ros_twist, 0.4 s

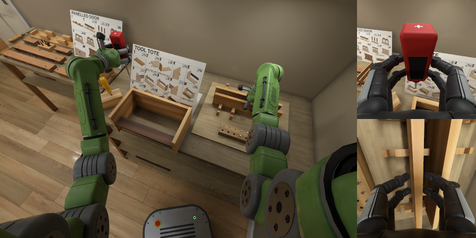R 592 -454 874, 15 -9 -98, 85 -50 17, 26, tips 18 -21 147, 18 21 146, -18 21 146, -18 -21 146. L 768 150 1133, 89 -32 -34, -34 -94 1, 35, tips 19 25 146, 18 -25 145, -18 -25 145, -18 26 146. Base. Camera 106 -10 1557, 55 -7 -83, -13 -99 0

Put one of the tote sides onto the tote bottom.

right_twist: {linear: {x: 0.000, y: 0.000, z: -0.002}, angular: {x: 0.00, y: 0.00, z: 0.00}}
right_gripper: {position: 0.018}
right_thumb: {thumb_x: 0.000, thumb_y: 0.013, thumb_z: 0.000}
right_index: {index_x: 0.000, index_y: -0.012, index_z: 0.000}
right_middle: {middle_x: 0.000, middle_y: -0.011, middle_z: 0.000}
right_ring: {ring_x: 0.000, ring_y: 0.011, ring_z: 0.000}
left_twist: {linear: {x: 0.000, y: 0.000, z: 0.000}, angular: {x: 0.00, y: 0.00, z: 0.00}}
left_gripper: {position: 0.020}
left_thumb: {thumb_x: 0.000, thumb_y: 0.000, thumb_z: 0.000}
left_index: {index_x: 0.000, index_y: 0.000, index_z: 0.000}
left_middle: {middle_x: 0.000, middle_y: 0.000, middle_z: 0.000}
left_ring: {ring_x: 0.000, ring_y: 0.000, ring_z: 0.000}
cmd_vel: {linear: {x: 0.000, y: 0.000}, angular: {z: 0.000}}
